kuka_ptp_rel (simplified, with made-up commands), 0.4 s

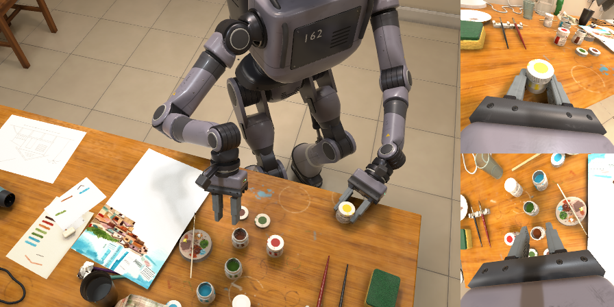R joints 27 57 -3 108 -136 99 59, 476 -483 134, 47 -23 -85, -70 -69 -19, 35. L joints 47 -6 -50 53 -97 34 -57, 559 -166 19, 31 -89 -34, -94 -33 1, 43. Torso joints 269. Camera 936 -654 1055, -55 23 -80, 43 90 -4

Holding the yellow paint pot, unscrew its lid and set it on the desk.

R: PTP_REL {A1 20.25, A2 -7.55, A3 -22.04, A4 -5.38, A5 3.73, A6 9.20, A7 31.91}
R: GRIP(49.1)
L: PTP_REL {A1 -0.09, A2 -0.09, A3 0.08, A4 -0.28, A5 0.24, A6 -0.04, A7 -0.47}
L: GRIP(32.7)
SET_torso({t1 1.5})
